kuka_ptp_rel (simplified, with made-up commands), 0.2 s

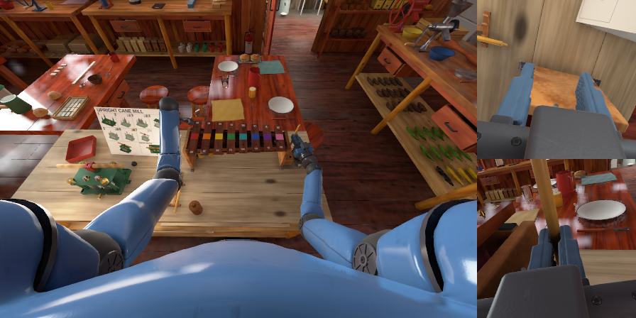R joints 22 14 65 105 -37 -109, 692 -318 982, 97 25 0, 25 -97 0, 10. L joints 7 38 72 -15 -108 81, 637 342 1021, -1 24 -97, 100 6 0, 48. Torso joints 762. Base. Head 0 57. Camera 100 0 1674, 54 0 -84, 0 -100 0

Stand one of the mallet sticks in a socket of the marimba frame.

R: PTP_REL {A1 0.04, A2 0.62, A3 -2.81, A4 2.67, A5 -0.65, A6 -3.39}
R: GRIP(0.0)
L: PTP_REL {A1 -0.02, A2 0.04, A3 -0.09, A4 -0.01, A5 0.03, A6 0.03}
